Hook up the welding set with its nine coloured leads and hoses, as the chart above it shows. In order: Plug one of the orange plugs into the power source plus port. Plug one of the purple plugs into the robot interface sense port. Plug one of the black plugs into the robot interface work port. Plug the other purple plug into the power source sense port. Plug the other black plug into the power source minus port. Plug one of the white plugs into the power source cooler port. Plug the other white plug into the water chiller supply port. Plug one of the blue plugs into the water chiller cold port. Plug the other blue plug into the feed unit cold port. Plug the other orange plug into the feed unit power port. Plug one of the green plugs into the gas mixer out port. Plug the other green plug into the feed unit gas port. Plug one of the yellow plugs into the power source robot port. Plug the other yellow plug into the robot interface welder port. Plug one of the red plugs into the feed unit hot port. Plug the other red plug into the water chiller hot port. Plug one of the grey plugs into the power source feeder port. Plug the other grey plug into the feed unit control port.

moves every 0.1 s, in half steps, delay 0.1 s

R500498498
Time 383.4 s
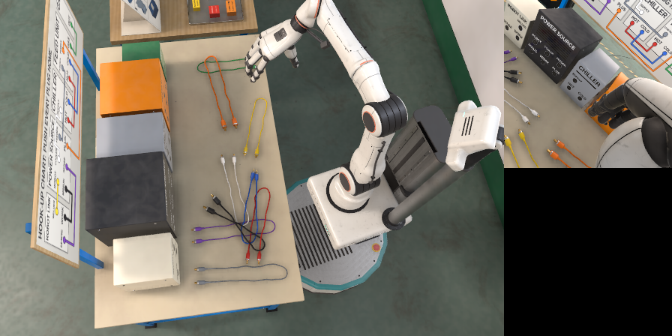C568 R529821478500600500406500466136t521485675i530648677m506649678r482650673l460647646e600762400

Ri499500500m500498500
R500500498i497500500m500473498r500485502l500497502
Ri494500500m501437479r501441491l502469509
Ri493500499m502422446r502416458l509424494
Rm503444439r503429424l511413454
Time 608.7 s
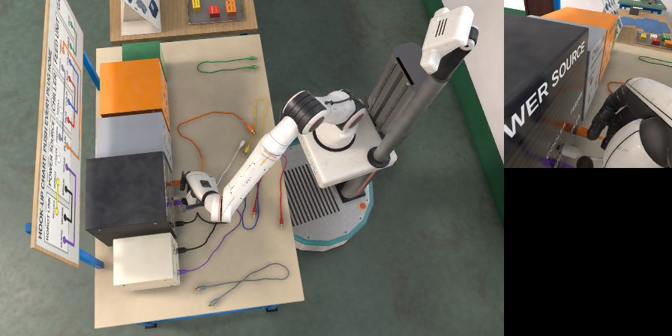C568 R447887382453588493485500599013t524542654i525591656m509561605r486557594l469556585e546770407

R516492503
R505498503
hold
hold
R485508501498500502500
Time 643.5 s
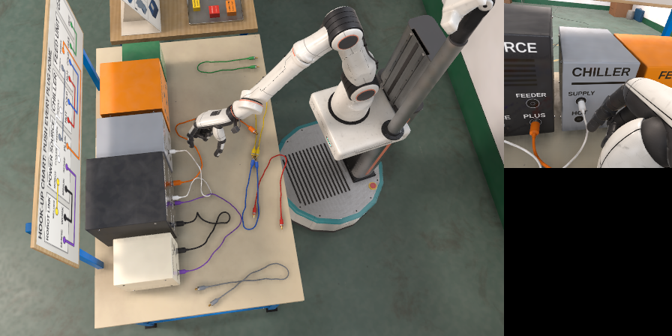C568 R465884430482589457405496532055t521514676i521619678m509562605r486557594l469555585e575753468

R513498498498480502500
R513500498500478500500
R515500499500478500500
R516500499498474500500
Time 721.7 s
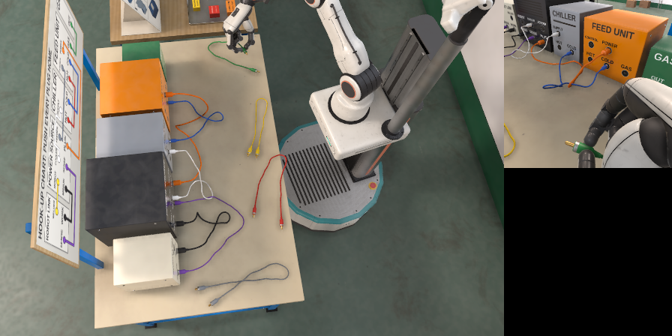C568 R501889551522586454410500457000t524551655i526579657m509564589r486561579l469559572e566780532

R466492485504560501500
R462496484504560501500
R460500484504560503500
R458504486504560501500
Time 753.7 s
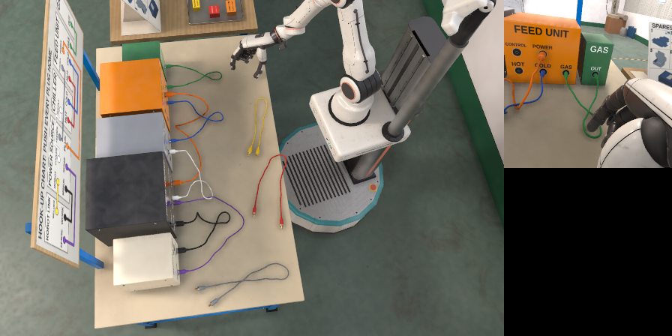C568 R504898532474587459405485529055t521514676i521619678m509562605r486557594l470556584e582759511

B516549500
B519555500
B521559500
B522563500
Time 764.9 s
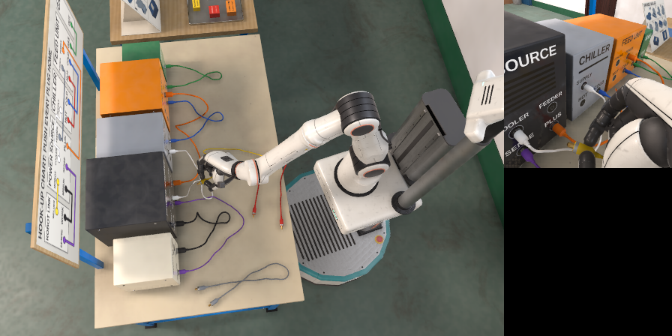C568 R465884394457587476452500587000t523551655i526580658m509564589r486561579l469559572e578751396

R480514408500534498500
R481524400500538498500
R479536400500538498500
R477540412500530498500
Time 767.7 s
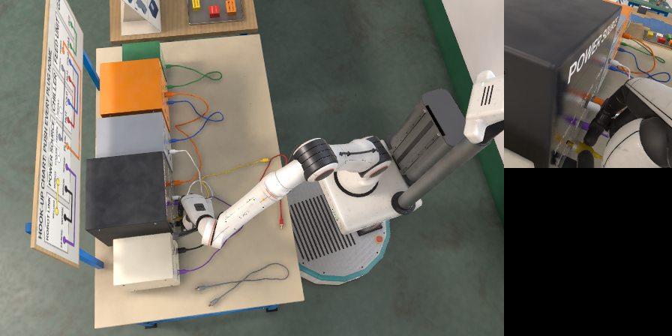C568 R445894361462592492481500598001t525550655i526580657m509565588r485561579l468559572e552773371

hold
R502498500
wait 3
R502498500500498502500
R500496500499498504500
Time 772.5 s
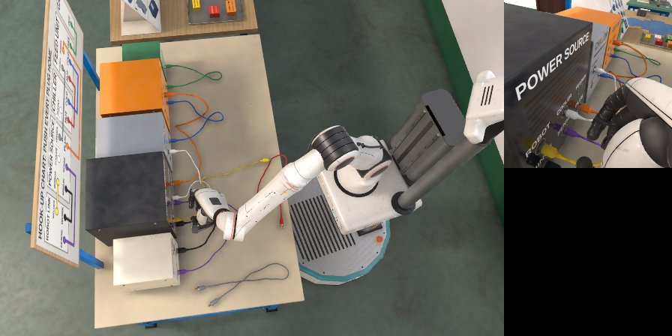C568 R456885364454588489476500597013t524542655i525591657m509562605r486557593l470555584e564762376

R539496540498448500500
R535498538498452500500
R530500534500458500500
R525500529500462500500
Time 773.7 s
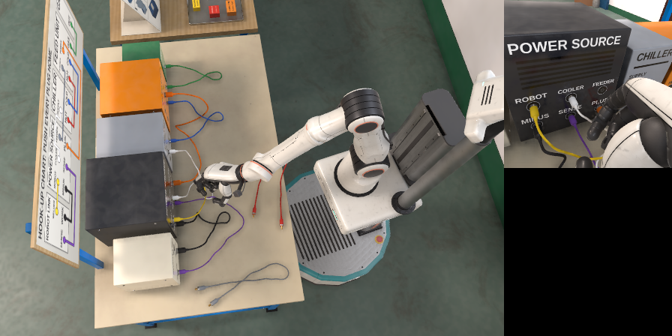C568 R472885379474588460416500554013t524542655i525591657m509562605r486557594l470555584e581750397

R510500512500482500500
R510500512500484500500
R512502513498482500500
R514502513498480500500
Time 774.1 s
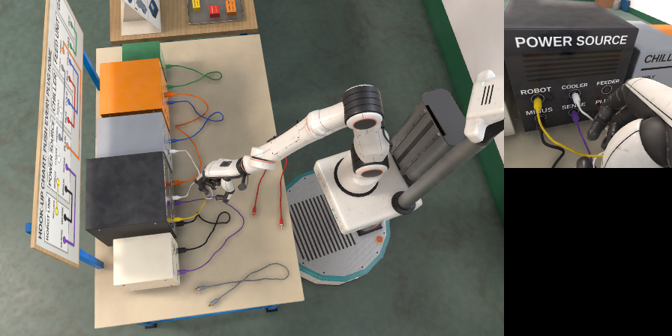C568 R474886382480588458410500543013t524542655i525591657m509562605r486557594l470555584e582750400

R515502515498478500500
R515502517500476500500
R516504522500472500500
R520506524498468500500
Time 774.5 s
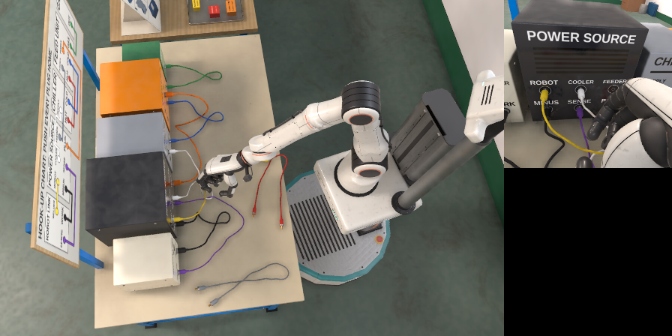C568 R477887385487588455404500527013t524542655i525591657m509562605r486557594l470555584e581750403

R525510529498460500500
R529510536500450500500
R532512543500444500500
R534512545498442498500
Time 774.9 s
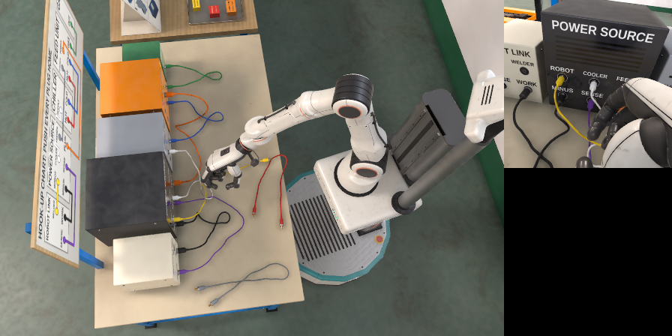C568 R483889392501589454400499496013t524542655i525591657m509562605r486557594l470555584e577752409

R534514545498442498500
R532514543498442500500
R534516544498440500500
R532516543500440498500
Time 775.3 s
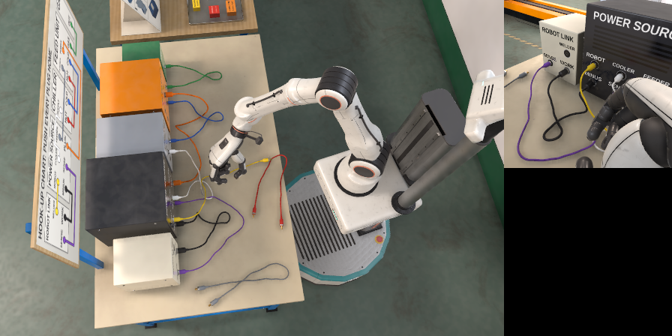C568 R491892402521588458411500454013t524542655i525591657m509562605r486557594l470555584e567758419

R532516543500440498500
R533516541500442500500
R535518540498440500500
R535518540498440500500
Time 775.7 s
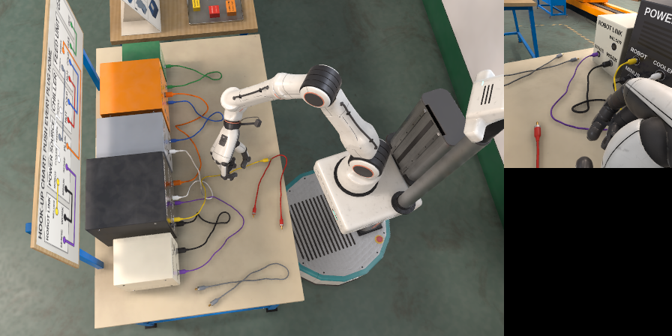C568 R500896412537588472439500421013t524542655i525591657m509562605r486557594l470555584e558767426

R533520539500440500500
R535522538500440500500
R538524536500440500500
R538526536500442500500
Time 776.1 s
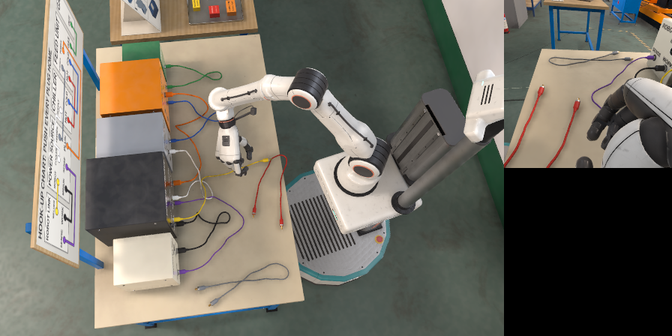C568 R508900422546588490479500402013t524542655i525591657m509562605r486557594l470555584e550775429

R538528534500444500500
R539530530500448500500
R536534525500464500500
R529536518500484500500
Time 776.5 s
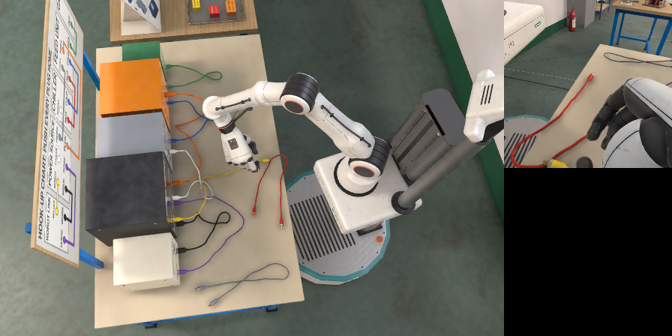C568 R516906429547588507514500401013t524542655i525591657m509562605r486557594l470555584e545780428

R520526510500494500500
R508508502
hold
hold
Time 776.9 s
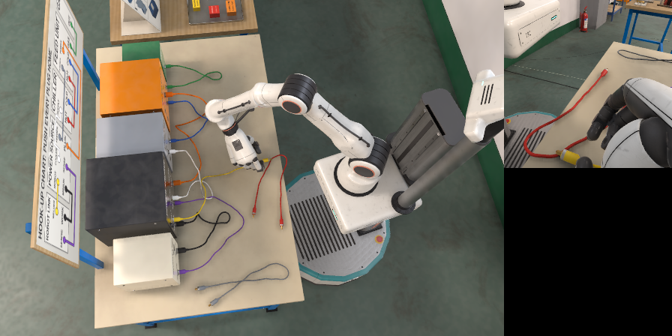C568 R520912432546588510521500402013t524542655i525591657m509562605r486557594l470555584e544783430

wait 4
R502500498
hold
hold
hold
R516520503500498500500
R529540508500496500500
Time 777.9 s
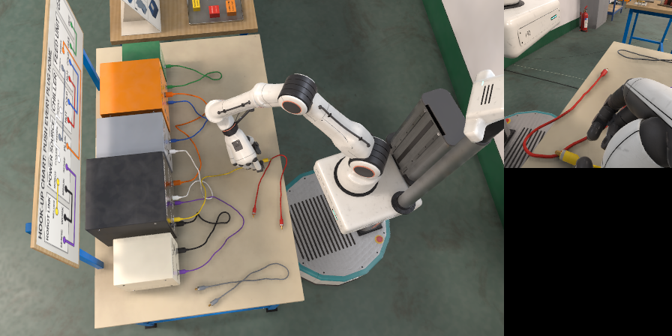C568 R520912432546588510522500402013t524542655i525591657m509562605r486557594l470555584e544783429

R529542508
R516528503
R508514500
hold
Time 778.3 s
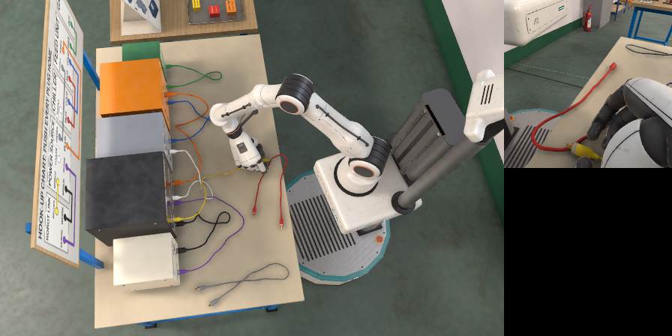C568 R525919434546588511523500403013t524542655i525591657m509562605r486557594l470555584e542786431

hold
hold
R502500500
R502504500
R502508500500500502500
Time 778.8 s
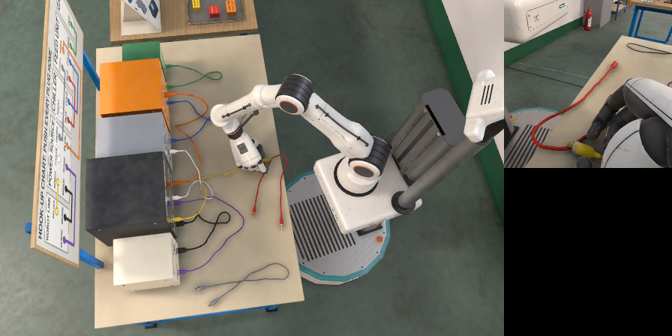C568 R525920434546588511523500403013t524542655i525591657m509562605r486557594l470555584e542786431

R502508500
R502508500
R502506500
R502498498
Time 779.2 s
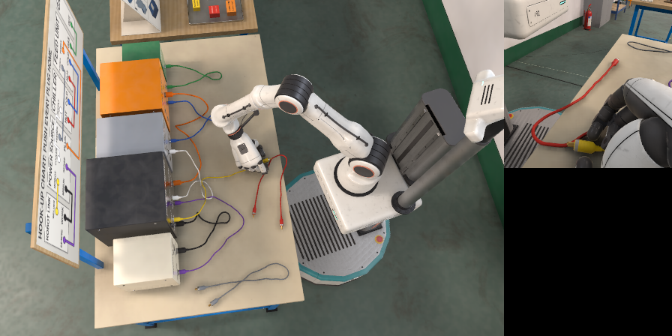C568 R525922434546588511523500403013t525542655i525591657m509562605r486557594l470555584e542787432

hold
hold
hold
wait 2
R502496500501498494500t500502500i500498500
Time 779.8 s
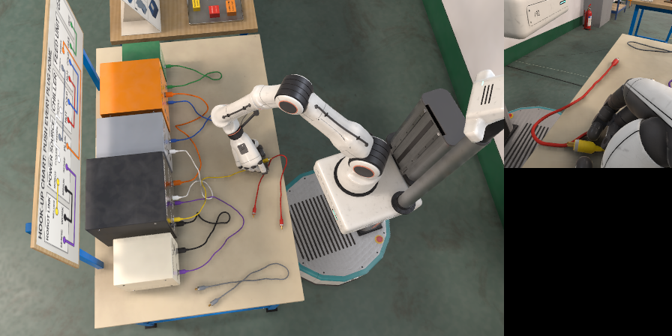C568 R525922434545588511523500403013t524542655i525591657m509562605r486557594l470555584e542787432

R502492500504496491500t500505500i501495500
R500494498504498493500
Rt500504500i501495500
Ri500496500
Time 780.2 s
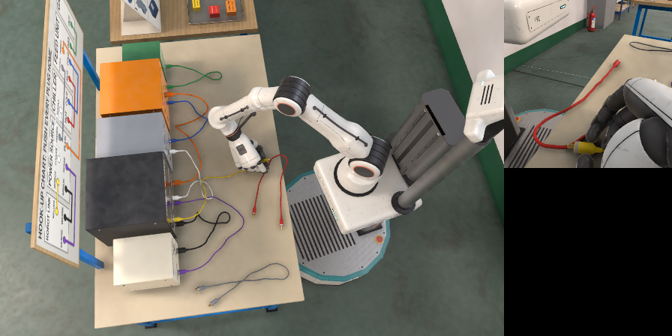C568 R525921434549586513525500403007t524546655i525587657m509562605r486557594l470555584e540788431

Rt500502500
Rt500503500i500495500
Rt500504500i501495500
Rt500504500i501495500
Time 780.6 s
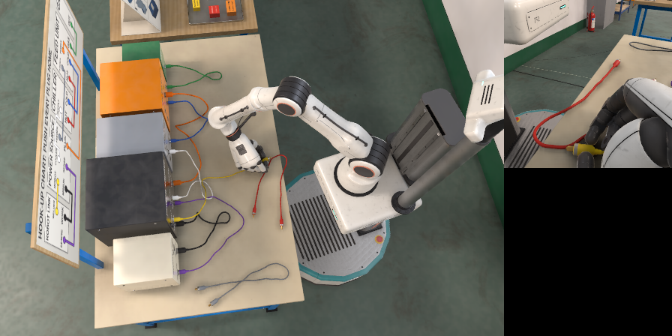C568 R525921434550586513525500403002t524549655i526582657m509562605r486557594l470555584e540788431

Rt500500499i500499499
Rt501506496i501494496m500500498r500500498l500500499
Rt501512493i502489493m500500495r500500496l501500496
Rt502516492i503485492r500500496l501501496
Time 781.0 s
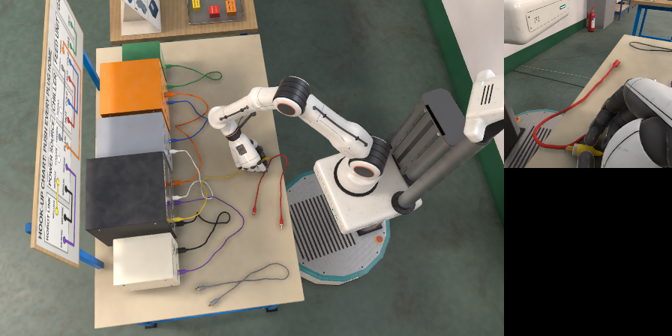C568 R525921434550586513525500403000t525550654i526580656m509562604r486557593l470555584e540788431

Rt501514494i502487493m500500495r500500496l501501496
R502496500t500510496i501490495m500500496r500500496l501501496
R502490500t500507497i501493497m500500496r500501496
R502482498m500500496r500501496l500501497
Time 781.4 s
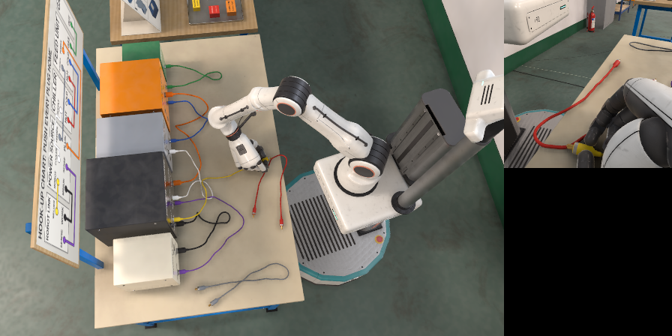C568 R525921434550586513525500403000t525550655i526580657m509562598r486557588l470557579e540788431

R502474498m500500496r500501496l500501497
R500466500m500500496r500501496l500501497
R502460500m500500496r500501496l500501497
R502466500
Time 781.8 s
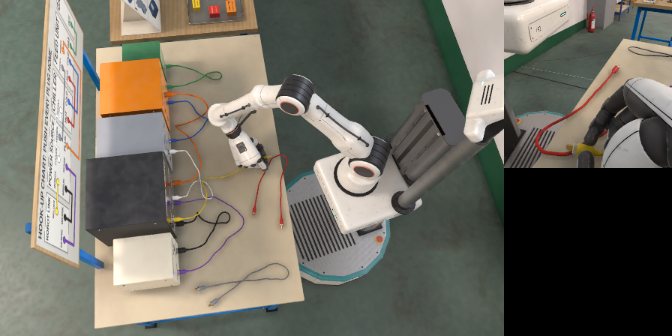C568 R525915434549586513525501403000t525550655i526580657m509562592r486558582l470558574e542785430

Rm500501497r499502498l500501498
Rt500509496i501491495m500502498
R502500498t500507497i501493496r499502499
Rr500502499
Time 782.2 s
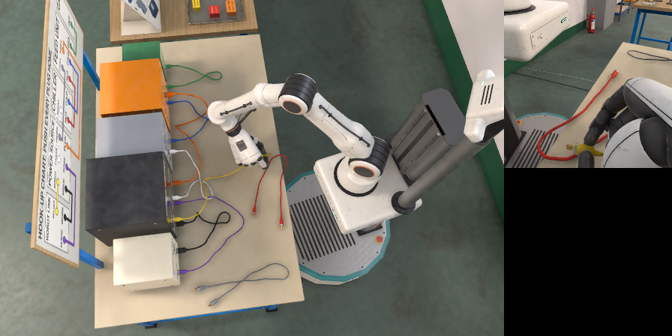C568 R525912434549586513525500403000t525550655i526580657m509564589r486560580l469559572e544782430

R498494498500502498500t500508496i501492496
R489478492500512500500i502491495
R477460481500526500500t501509496
R461448470500542500500t501510496i502490495
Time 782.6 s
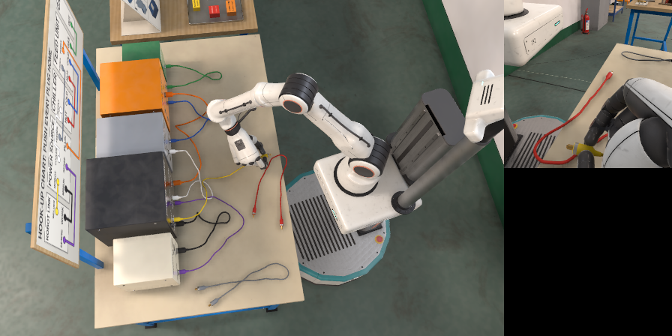C568 R523909433550586510519500402001t525550655i526580657m509564589r486561579l469559572e544782430

R447446459500556500500t501512494i502488493
R444448452500560502500t501514493i502486492
R443450448500562502500t501516492i503485491
R444454444500564502500t501518491i503483490
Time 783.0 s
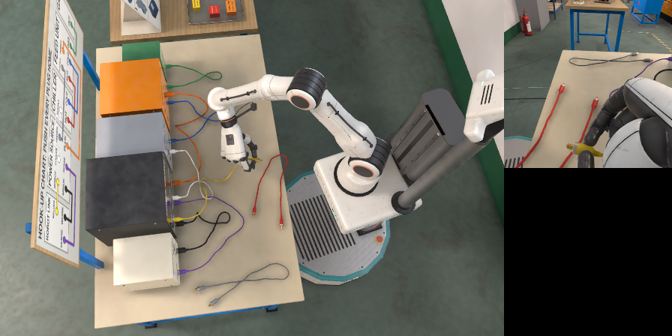C568 R512898422550586490479501402001t525550655i526580657m509564589r486561579l469559572e550776430

R446458444500562502500t502520490i504481489
R448462443500562502500
R449464439500562502500
R453468440500562502500
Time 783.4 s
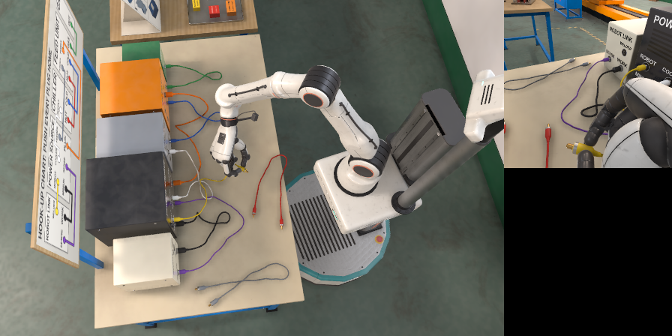C568 R499889410540586469438501422000t525551655i526580657m509564589r486561579l469559572e558767426

R455470438499564504500
R460474437501562504500
R460478435502562502500
R462482435502564502500
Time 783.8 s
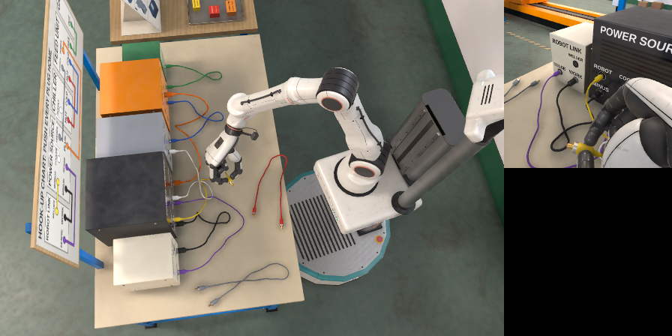C568 R488883396522587455409501458000t525551655i526580657m509564589r486561579l469559572e568758418

R466484436502562502500
R470488435504562503500
R473492440504558503500
R481494451504548503500
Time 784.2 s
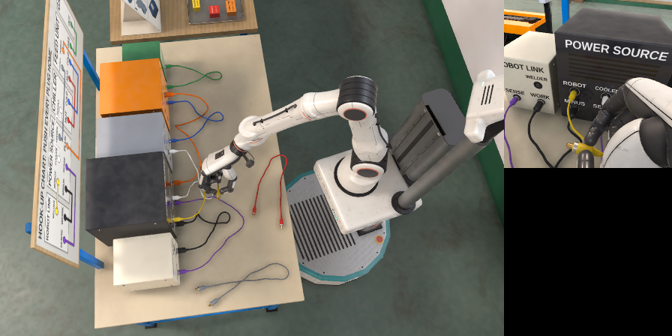C568 R479880383502587450400501497000t525551655i526580657m509564589r486561579l469559572e579751407

R487496465502536502500
R491498472502528502500
R492500478502522500500
R494498480502518500500
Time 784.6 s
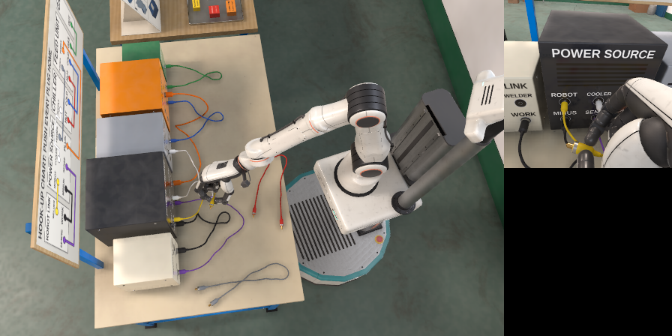C568 R474880374486587453404500528000t525551655i526580657m509564589r486561579l469559572e584749401

R493496486502516502500
R496498487500516500500
R496500489500514500500
R496500489500512500500
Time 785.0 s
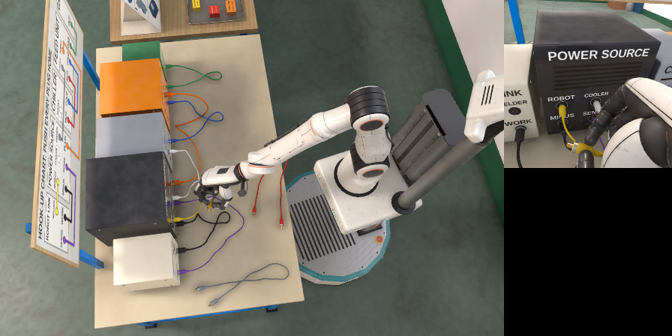C568 R473880370481587455408501539000t525551655i526580657m509564589r486561579l469559572e585749398

R496500489502512500500
R496500489502512500500
R498500487500512500500
R498502487500514500500
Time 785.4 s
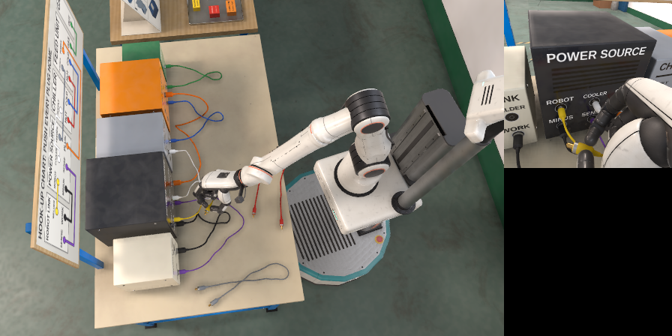C568 R471880368478588457412501547000t525551655i526580657m509564589r486561579l469559572e584749396

R496502487502514500500
R495502485502516500500
R495502483500520500500
R494504476500524500500
